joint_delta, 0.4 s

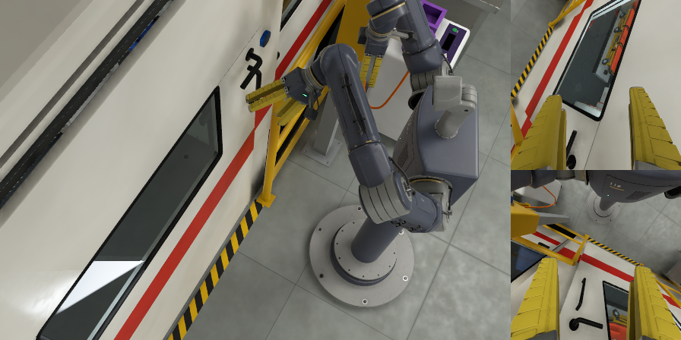R joints 142 28 -78 105 -84 136 -141, 290 -94 1491, 0 0 -100, -2 100 0, 110. L joints 153 22 -108 96 -121 117 135, 554 143 1543, 68 32 -66, 62 22 75, 100. Camera 493 889 2810, 4 -41 -91, -99 -16 3

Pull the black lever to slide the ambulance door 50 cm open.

L479529529586456367379499
